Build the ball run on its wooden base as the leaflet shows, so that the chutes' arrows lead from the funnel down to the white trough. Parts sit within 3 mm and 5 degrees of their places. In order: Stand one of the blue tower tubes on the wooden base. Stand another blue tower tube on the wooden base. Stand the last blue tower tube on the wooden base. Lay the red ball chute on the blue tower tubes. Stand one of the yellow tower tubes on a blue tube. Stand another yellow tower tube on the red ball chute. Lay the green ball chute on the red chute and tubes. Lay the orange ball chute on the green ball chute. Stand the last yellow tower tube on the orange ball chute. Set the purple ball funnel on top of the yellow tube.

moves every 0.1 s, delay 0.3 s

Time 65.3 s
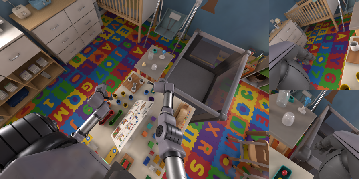C570 R552707338500600500559500581096t515488623i526605624m505606625r484606622l460602603e535624243 L445688317505600507514506401096t515512623i526395624m505394625r484394622l460398603e405644219 E535569

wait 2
Rr501490501l500498501
Rr504458494l505476507
Rr505437467l511447495
Rr504448447l512439467
Rr501476456l507460453
Rr500495478l502488465
Rr500499493l499502484
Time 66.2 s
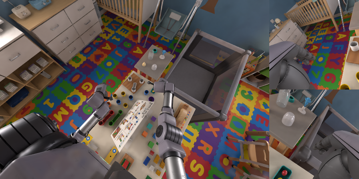C570 R552707338500600500559500581096t515488623i526605624m505606625r488564615l466576610e535624243 L445688317505600507514506401096t515512623i526395624m505394625r484394622l460398603e405644219 E535569

Rr500500495l500501494
Rr500501496l500500496 B500502500
B500507501
B501514502
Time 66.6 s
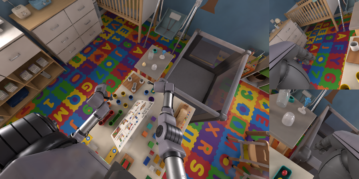C570 R552707338500600500559500581096t515488623i526605624m505606625r489539570l473537563e535624243 L445688317505600507514506401096t515512623i526395624m505394625r484394622l460398603e405644219 E535569

B502522502
B502529503
B502535504
B503542505
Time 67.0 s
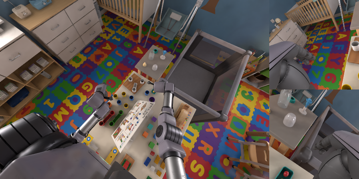C569 R554707339500600500559500581096t515488623i526605624m505606625r489540566l473537560e538624244 L448688317505600507515506401096t515512623i526395624m505394625r484394622l460398603e407644219 E535569

B503548505
B503553506
B504557506
B504561507
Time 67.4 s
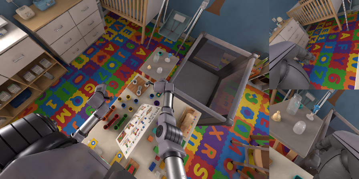C568 R555707338500600500558500582096t515488623i526605624m505606625r489540566l473537559e538623245 L449688316505600507516506401096t515512623i526395624m505394625r484394622l460398603e408643219 E535569

B504565507
B504567507
B504570508
B504573508
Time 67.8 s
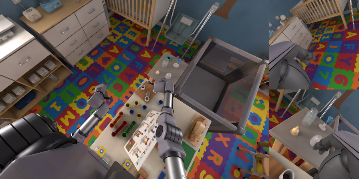C569 R551703341500600500558500581096t515488623i526605624m505606625r489540566l473537559e535620246 L445684319505600507516506401096t515512623i526395624m505394625r484394622l460398603e405640220 E535569

B505571508
B505573508
B504572508
B504570508
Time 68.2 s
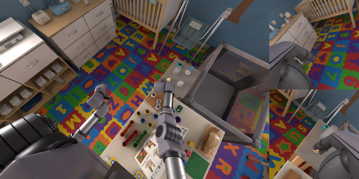C568 R547707343499600500558500581096t515488623i526605624m505606625r489540566l473537559e532623248 L441688322505600507515506401096t515512623i526395624m505394625r484394622l460398603e401644223 E535569

B504568508
B504567507
B504562507
B504558507
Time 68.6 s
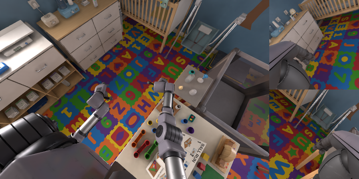C569 R548706342500600500557500582096t515488623i526605624m505606625r489540566l473537559e533622247 L442687319505600507516506402096t515512623i526395624m505394625r484394622l460398603e403642220 E535569

B504553506
B503549505
B503543505
B502536504
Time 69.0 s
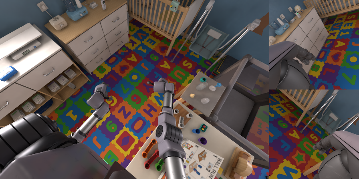C568 R549705339500600500558500581096t515488623i526605624m505606625r489540566l473537559e533622243 L442686317505600507515506401096t515512623i526395624m505394625r484394622l460398603e403642218 E535569

B502529503
B501522502
B501516502
B501509501
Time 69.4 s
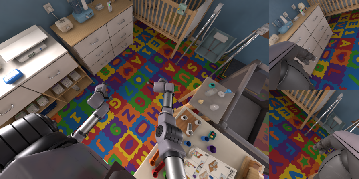C569 R552707342500600500558500582096t515488623i526605624m505606625r489540566l473537559e537623247 L446688320505600507516506401096t515512623i526395624m505394625r484394622l460398603e407644221 E535569

hold
hold
hold
hold
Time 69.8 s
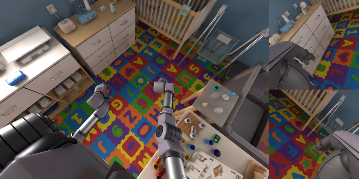C568 R547707338500600500558500581096t515488623i526605624m505606625r489540566l473537559e531624243 L440688316505600507515506401096t515512623i526395624m505394625r484394622l460398603e401644217 E535569

hold
E495499
E478497
E452494
E421491
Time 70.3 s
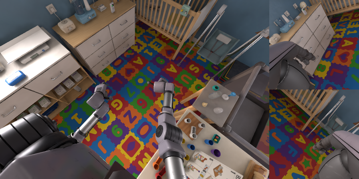C568 R554704342500600500558500581096t515488623i526605624m505606625r489540566l473537559e538620247 L448685320505600507515506401096t515512623i526395624m505394625r484394622l460398603e408640222 E535569

E392487
E367484
E350481
E339480
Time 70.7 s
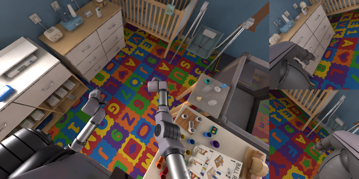C568 R537703343500600500549500587096t515488623i526605624m505606625r489540566l473537559e533620246 L434684309504600507526506404096t515512623i526395624m505394625r484394622l460398603e406640206 E526568

E337480
E344481
E360483
E383486
